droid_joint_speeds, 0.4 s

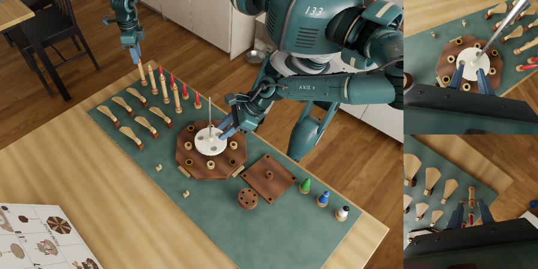R joints 121 70 -123 97 -80 85 -112, 443 -413 147, 0 1 -100, -70 -71 -1, 34. L joints 115 32 -125 122 57 -38 68, 458 38 120, 47 -40 -79, -65 -76 0, 32. Torso joints 399. Base. Camera 864 421 833, -39 -46 -79, -72 69 -5

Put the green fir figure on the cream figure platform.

[0.00, 0.00, 0.00, 0.00, 0.00, 0.00, 0.00, 0.69, 0.30, 0.60, 0.02, 0.39, 0.26, -0.55, 0.17, 0.61, -0.002, 0.000, 0.000, 0.000]
